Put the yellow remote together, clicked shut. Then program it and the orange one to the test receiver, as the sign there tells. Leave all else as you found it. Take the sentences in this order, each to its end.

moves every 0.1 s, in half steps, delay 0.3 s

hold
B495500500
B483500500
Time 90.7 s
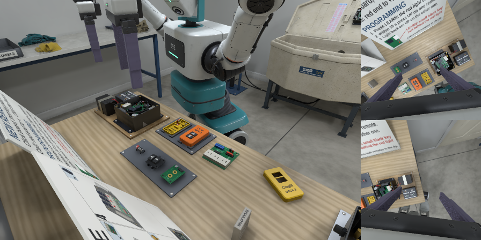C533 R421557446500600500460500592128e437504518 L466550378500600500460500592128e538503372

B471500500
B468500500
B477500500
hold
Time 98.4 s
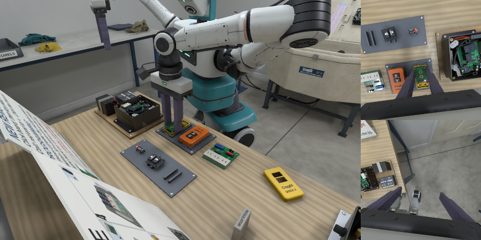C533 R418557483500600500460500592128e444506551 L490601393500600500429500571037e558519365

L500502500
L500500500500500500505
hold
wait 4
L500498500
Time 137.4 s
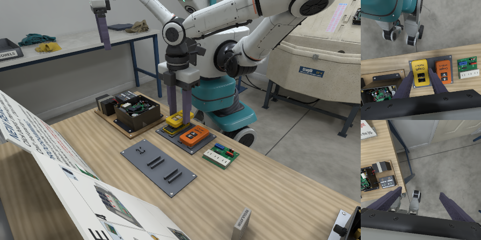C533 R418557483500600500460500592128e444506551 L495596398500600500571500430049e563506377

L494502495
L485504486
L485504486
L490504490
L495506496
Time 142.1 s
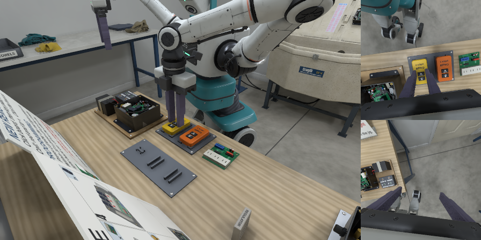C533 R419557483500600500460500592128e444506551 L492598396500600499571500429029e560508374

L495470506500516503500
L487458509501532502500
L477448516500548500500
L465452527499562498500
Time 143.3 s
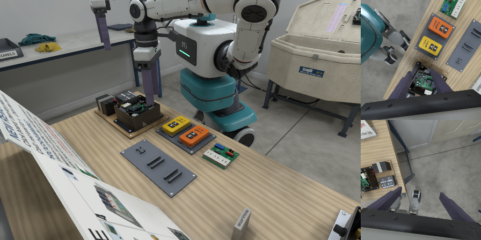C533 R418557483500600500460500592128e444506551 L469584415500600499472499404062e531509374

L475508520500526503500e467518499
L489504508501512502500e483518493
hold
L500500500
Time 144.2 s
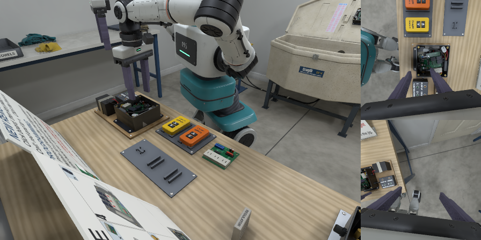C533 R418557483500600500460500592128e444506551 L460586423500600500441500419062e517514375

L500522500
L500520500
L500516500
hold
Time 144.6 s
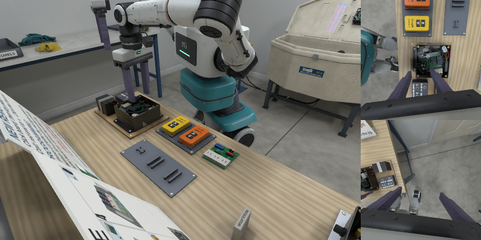C533 R418557483500600500460500592128e444506551 L459589423500600500441500419062e517515375

L500508500
hold
hold
L500484500e503502498
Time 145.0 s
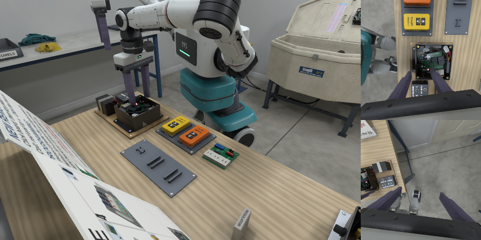C533 R418557483500600500460500592128e444506551 L459591423499600499442499419062e516515375

L502464499e506498498
L508468494
L521482488500502500500
L542490473500506500500
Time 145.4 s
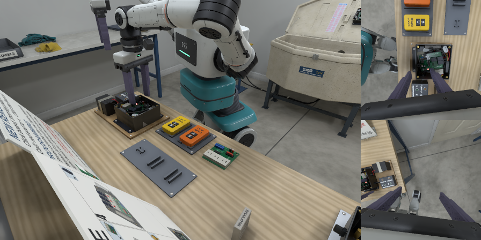C533 R418557483500600500460500592128e444506551 L459589423500600500441500419062e516515375

L560490457500508500500
L578494444500508500500
L589500439500508500500e594544450
L589508439499510498500e592556454
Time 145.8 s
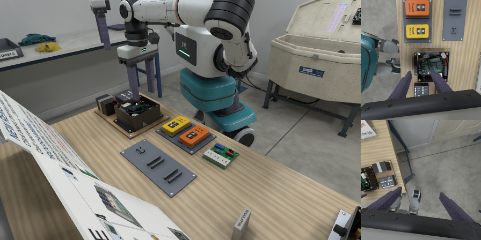C533 R418557483500600500460500592128e444506551 L468584417499600500438500421062e527516370

L581516442499510498500
L568532454500508497500
L550544467500508497500
L531544478499506498500
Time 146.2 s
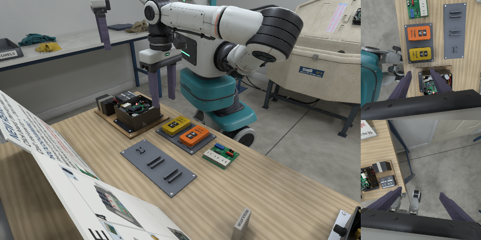C533 R418557483500600500460500592128e444506551 L487586404499600500433499426062e548528360

L516536488499504498500
L505526497
L500518500
L500516500
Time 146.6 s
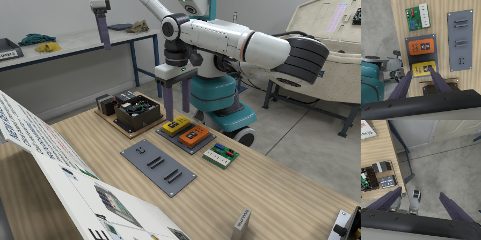C533 R418557483500600500460500592128e444506551 L495595398499600501429500429062e557537357

L500514500
L500508500
hold
hold
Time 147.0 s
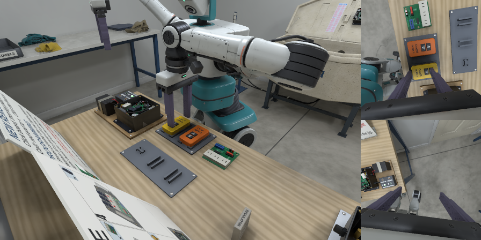C533 R418557483500600500460500592128e444506551 L495598398499600500429499429062e557538356

L500496500
L502484499
L507484493
L515490487
L529494472
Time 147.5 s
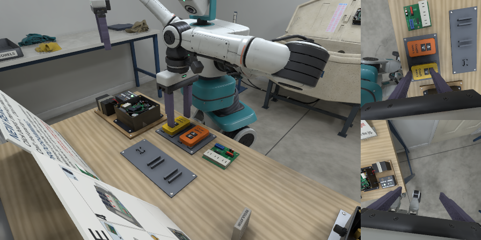C533 R418557483500600500460500592128e444506551 L495597398500600500429500429062e557538357

L541496458
L550498452
L550502452
L538504463
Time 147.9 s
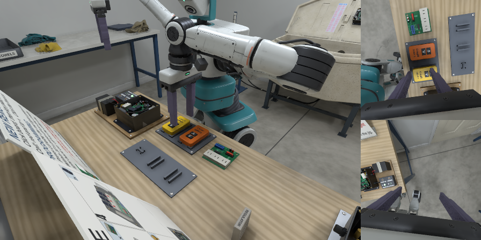C533 R418557483500600500460500592128e444506551 L499595393499600500429500429062e565545356

L524502478
L512500489
hold
hold
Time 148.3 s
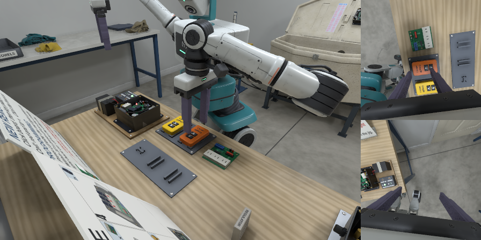C533 R418557483500600500460500592128e444506551 L509595385499600501429500429062e574557357

hold
hold
L497508500
L496516501
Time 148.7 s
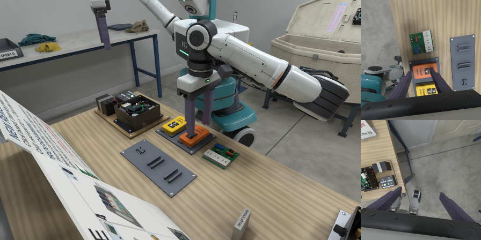C533 R418557483500600500460500592128e444506551 L510595384500600500429500429062e574557357

L496516501500502500500
L498514501
L500510500
hold
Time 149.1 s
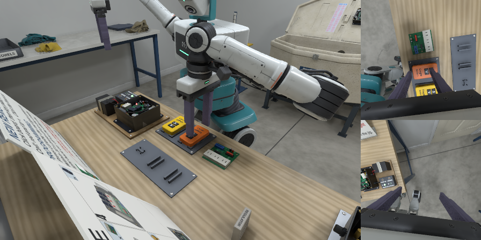C533 R418557483500600500460500592128e444506551 L509597384500600500429500429062e574557357

hold
L500496500
L501482502
L501472502
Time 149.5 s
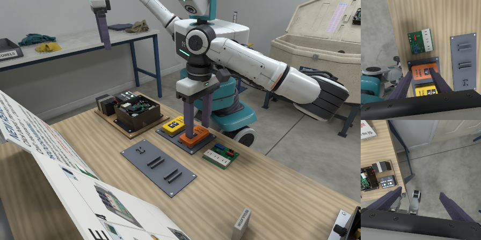C533 R418557483500600500460500592128e444506551 L509598384499600499429499430062e574558358

L500464500500500500540
L502446503500500500540
L507432507500500500540
L507438510500500500540
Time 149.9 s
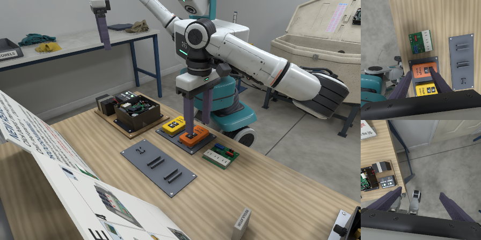C533 R418557483500600500460500592128e444506551 L509592384499600500429500430062e573555357

L507454507499500498540e499462506
L509462506499500498540e510460510
L509462509500500500527e511462512
L509464509e508466511
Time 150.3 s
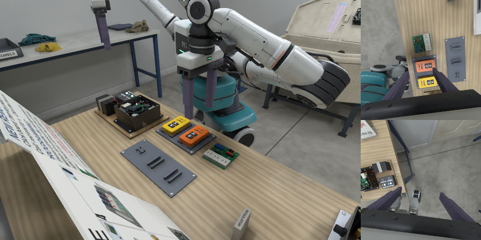C533 R418557483500600500460500592128e444506551 L511579385500600500429500430101e571546358

L507470507e507474510
L503482505e505482507
hold
hold
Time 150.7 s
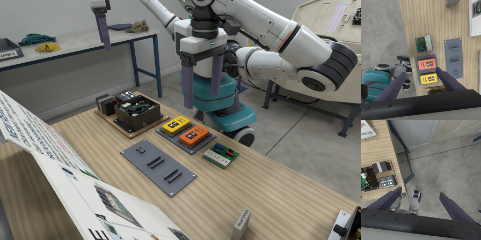C533 R418557483500600500460500592128e444506551 L512571387500600500429499430102e573539360

hold
hold
hold
hold
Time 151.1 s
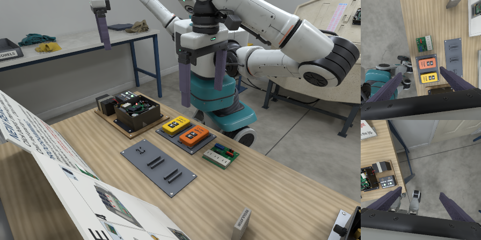C533 R418557483500600500460500592128e444506551 L512571387500600500429500430128e574538361

hold
hold
hold
hold
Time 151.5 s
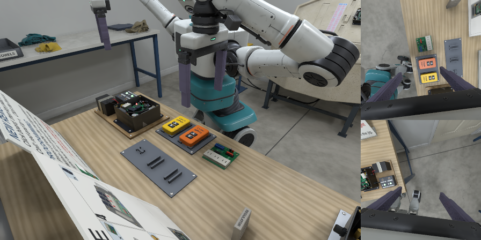C533 R418557483500600500460500592128e444506551 L512571387500600500429500430128e574538361

hold
hold
hold
hold
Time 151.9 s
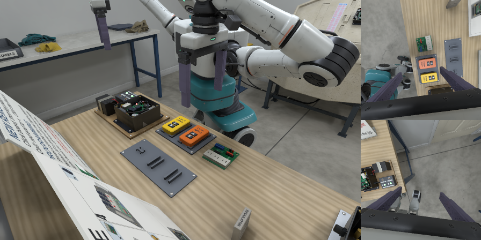C533 R418557483500600500460500592128e444506551 L512571387500600500429500430128e574538361

done
